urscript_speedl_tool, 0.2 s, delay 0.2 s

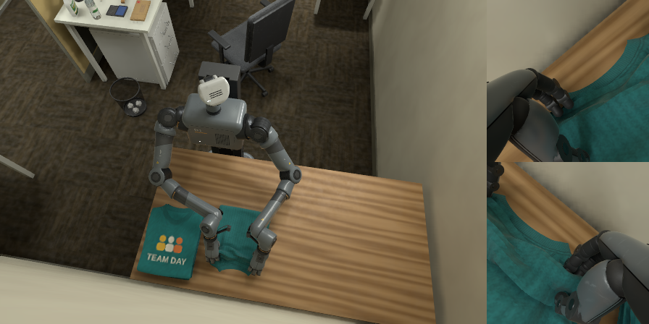R -136 1525 190, 7 100 6, -7 6 -100, 22, tips 18 33 120, 25 68 123, 6 75 123, -15 77 121. L 52 1527 142, -6 100 7, 29 -5 96, 58, tips 17 -9 124, 27 -84 125, 6 -84 125, -16 -84 121. Base. Camera 1557, 0 91 41, 100 0 0

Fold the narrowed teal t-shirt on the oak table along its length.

speedl(in_tool([0.000, 0.010, -0.006, -0.06, -0.03, 0.00]), a=5) # right
rq_move(191) # right
set_thumb([-0.002, -0.013, 0.004]) # right
set_index([0.000, 0.000, 0.000]) # right
set_middle([0.000, 0.000, 0.000]) # right
set_ring([0.002, -0.005, -0.005]) # right
speedl(in_tool([0.001, -0.007, -0.001, -0.07, -0.02, 0.04]), a=5) # left
rq_move(101) # left
set_thumb([0.000, 0.000, 0.000]) # left
set_index([0.000, 0.000, 0.000]) # left
set_middle([0.000, 0.000, 0.000]) # left
set_ring([0.000, 0.000, 0.000]) # left
set_base([0.000, 0.000, 0.00])
